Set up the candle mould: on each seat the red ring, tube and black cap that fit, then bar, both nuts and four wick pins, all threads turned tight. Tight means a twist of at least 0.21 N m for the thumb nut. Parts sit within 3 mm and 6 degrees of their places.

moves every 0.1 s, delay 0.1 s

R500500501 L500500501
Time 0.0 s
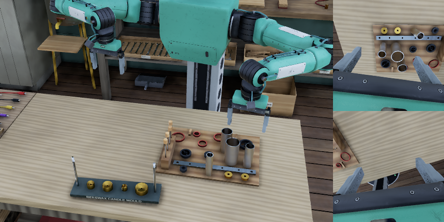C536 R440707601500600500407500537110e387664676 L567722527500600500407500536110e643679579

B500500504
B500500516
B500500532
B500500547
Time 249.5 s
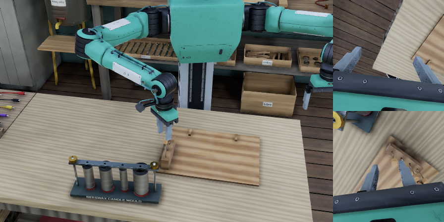C536 R496743542501600499443501582042e424676601 L641722556500600501400500493110e687679635

R501508506501498500500
R500506502
hold
hold
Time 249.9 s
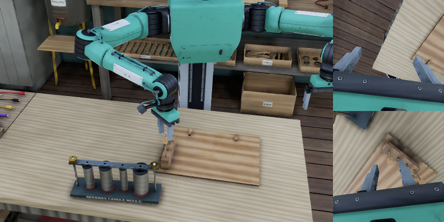C536 R496745544500600500441500581042e423677601 L641723555500600501400500493110e687679635

hold
hold
hold
R500501501
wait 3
R500504503500499500490
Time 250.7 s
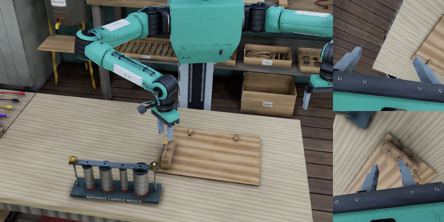C536 R496746544501600500441500581042e423678601 L641722556500600501400500493110e687679635

R500509504
R500514503
R500516501
R500514501
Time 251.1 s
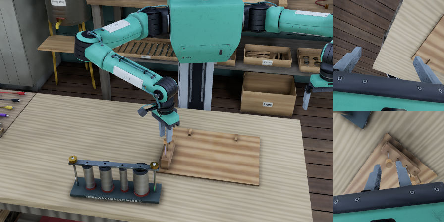C536 R496750545501600500440500580032e423679601 L641722556500600501400500493110e687679635

R500510501
R500505501
hold
hold
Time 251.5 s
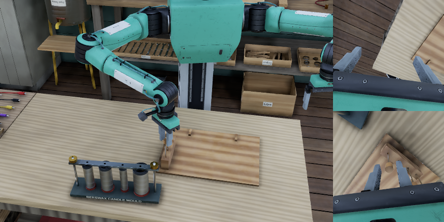C536 R496754545500600500440500580032e423681601 L641722556500600501400500493110e687679635

hold
R500500501500500500468
hold
hold
hold
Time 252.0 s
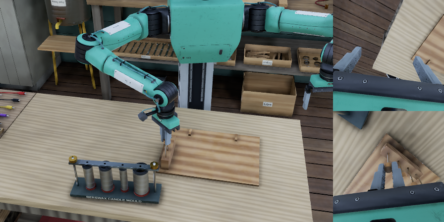C536 R496754545500600500440500580015e424682600 L641722556500600501400500493110e687679635

R499497501
R499493501
R500486501
R500479501e501488501
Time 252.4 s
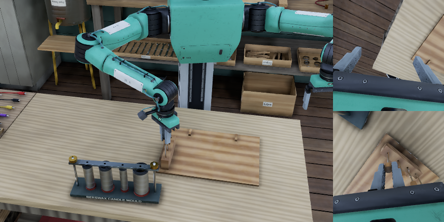C536 R496752545500600500440500580015e423681601 L641723556500600501400500493110e687679635

R500471501
R499465501
R495461494500499500500
R486461481500498500500
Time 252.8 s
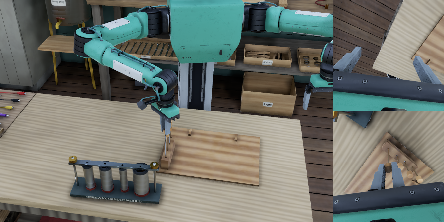C536 R496739545500600500440500580015e423676602 L641723556500600501400500493110e687679635

R480465471501497500500
R476468465500496500500e508490497
R475470463500496500500e511489496
R474472462500496500500e515491493
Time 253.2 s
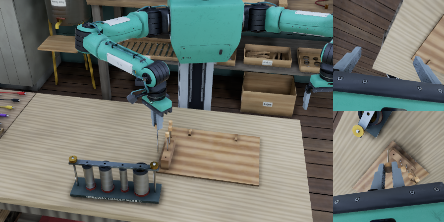C536 R488725532501600501436500577015e425671601 L641723555500600501400500493110e687679635

R475474463500496500500e518493491
R475478464499496500500e519495490
R478484469499496500500e519496491
R482491474499497500500
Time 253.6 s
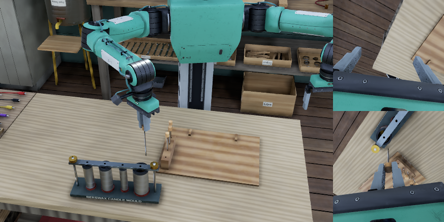C536 R477714516502600501432500573015e432668598 L641722555500600501400500493110e687679635

R488499483
R494507492
R498509499
R500505501
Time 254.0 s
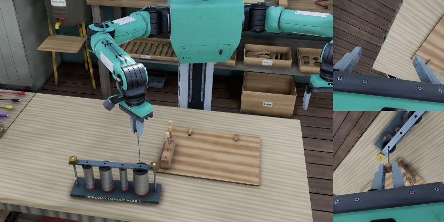C536 R473715510502600501430501572015e437668595 L641723556500600501400500493110e687679635

hold
hold
hold
R501504502500499501500
R502507503
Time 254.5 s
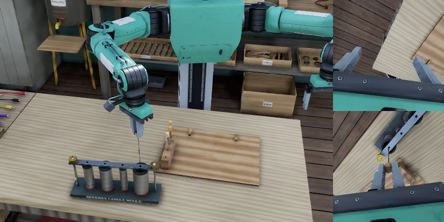C536 R473716510502600501431501572015e437669595 L641722556500600501400500493110e687679636

R502509503500500501500
R501509503
R500509502
R500507501
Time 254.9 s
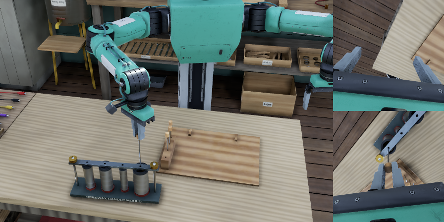C536 R474719510500600501430500572015e436670595 L641722556500600501400500493110e687679636

R500507501
R500507501
R499507501
R499507501
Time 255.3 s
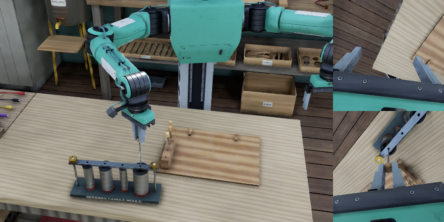C536 R474722511500600501430500572015e436672595 L641723556500600501400500493110e687679635

hold
hold
hold
R500507501
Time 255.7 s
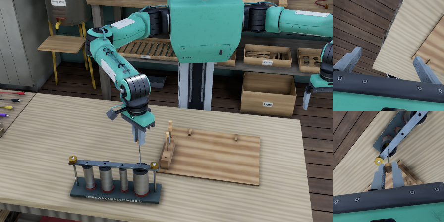C536 R474724510500600501430500572015e435673595 L641723556500600501400500493110e687679635

R500516501
R500527501
R499533501e499512498
R499537501
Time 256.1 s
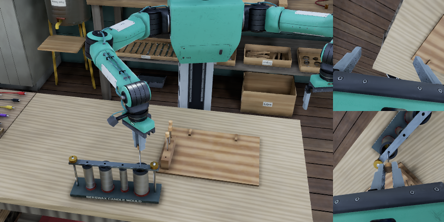C536 R474732511500600501430500572015e435676595 L641722556500600501400500493110e687679635

R500535501
R500530501
R500522501
R500515501
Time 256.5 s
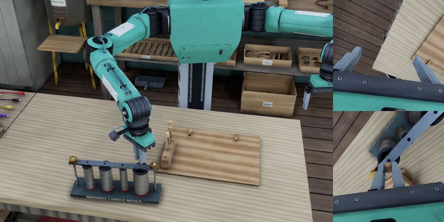C536 R474746510500600501430500572015e434682594 L641723555500600501400500493110e687679636

R500510501
R500508501
R500507501
R500504501
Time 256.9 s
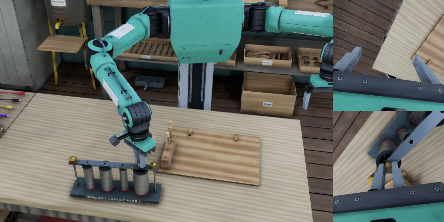C536 R474750511500600501430500572015e434685594 L641722556500600501400500493110e687679636

hold
hold
R500501501500500500517
hold
hold
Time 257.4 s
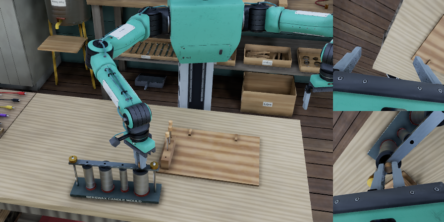C536 R474751511500600501430500572025e434685594 L641722556500600501400500493110e687679635

hold
R499498501
R499496501
R500492501
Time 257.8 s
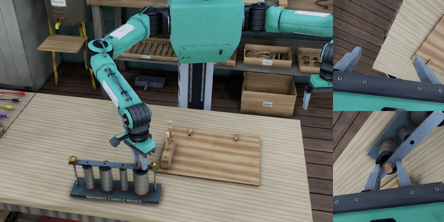C536 R474751511500600501430500572032e434685594 L641723556500600501400500493110e687679635

R500488501
R504486508500499500500e497489503
R510485521500497500500
R517487533500495500500
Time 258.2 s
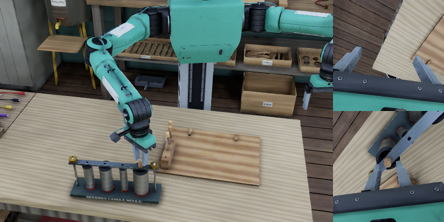C536 R475746512500600501429500571032e434683594 L641723555500600501400500493110e687679635

R520490540500493500500
R523493543500493500500
R524495545500493500500e485493511
R524497545500493500500e488494509
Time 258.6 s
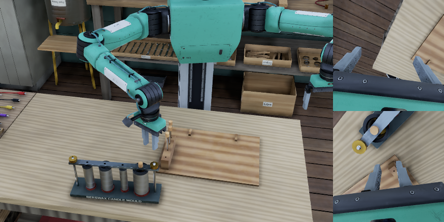C536 R484742529500600500423500564032e426679599 L641722556500600501400500493110e687679636

R524498545500493500500e490495508
R522499542501493499500e492498506
R519502537501494499500e495499504
R516504530500495500500
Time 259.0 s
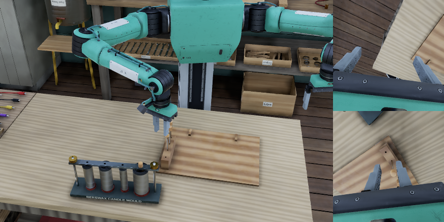C536 R493741546500600500417500556032e421677603 L641722556500600501400500493110e687679635

R513507524500496500500
R508507516
R503507508
R500505502
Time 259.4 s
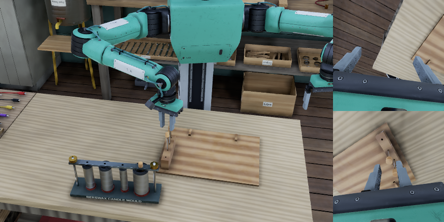C536 R498744555500600500415500552032e420677604 L641722556500600501400500493110e687679635

hold
R500501501
hold
R500500501
R500501501
R500504501
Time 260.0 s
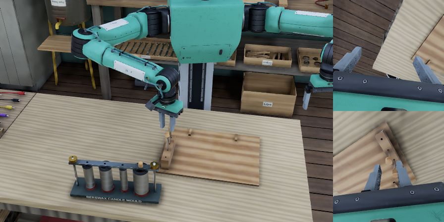C536 R498745555500600500415500552032e420678604 L641722556500600501400500493110e687679635

R500509501
R500513501
R500514501500500499500
R500513501
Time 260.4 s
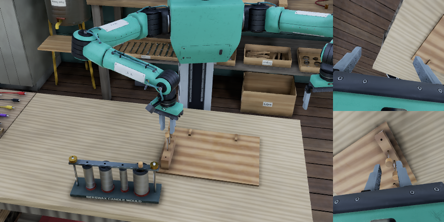C536 R498748555500600500415500552032e420679603 L641722556500600501400500493110e687679635

R499512501
R499509501
R500505501
R500502501
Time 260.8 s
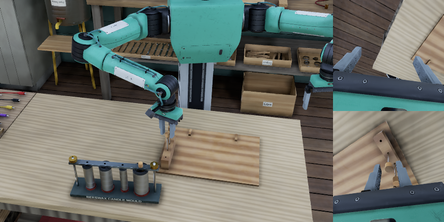C536 R498753555501600500415501552032e420682603 L641722556500600501400500493110e687679635

hold
hold
R500500501500500500468
hold
hold
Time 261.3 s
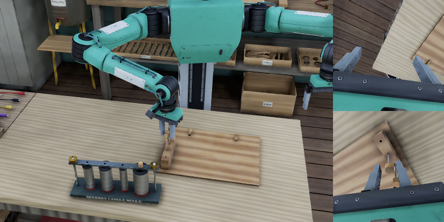C536 R498754555501600500415501552029e420682603 L641722556500600501400500493110e687679635

hold
R500498501
R500493501
R500486501
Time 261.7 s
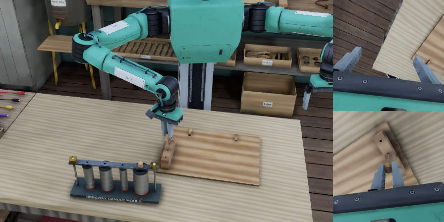C536 R498753555501600500415501552015e420682603 L641723556500600501400500493110e687679635

R499479501e501488501
R499471501
R500464501
R493462494
